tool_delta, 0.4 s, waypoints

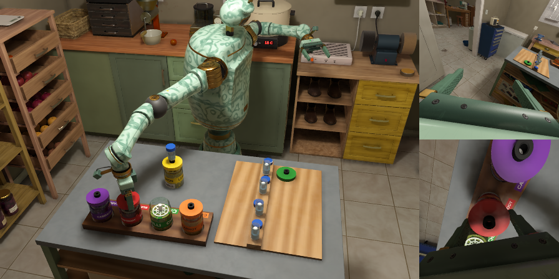R -334 991 1036, 0 100 0, -40 0 92, 83. L 559 859 1960, 27 34 -90, -96 -1 -29, 110. Base. Camera 1125, -2 58 82, 100 3 0

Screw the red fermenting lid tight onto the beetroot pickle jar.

R500500502500500596490 L500500500 B500500500
